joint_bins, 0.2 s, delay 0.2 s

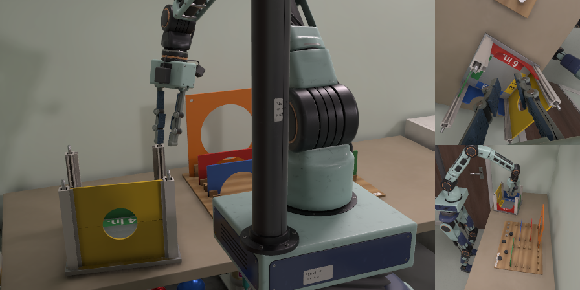R joints 0 35 13 90 7 62 59, 518 137 248, -16 20 -97, -79 -62 0, 30. Torso joints 438. Base. Camera -786 460 696, 89 -31 -33, -34 -94 -2

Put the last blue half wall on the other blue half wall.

139 141 122 115 129 124 142 55 128 128 128 128
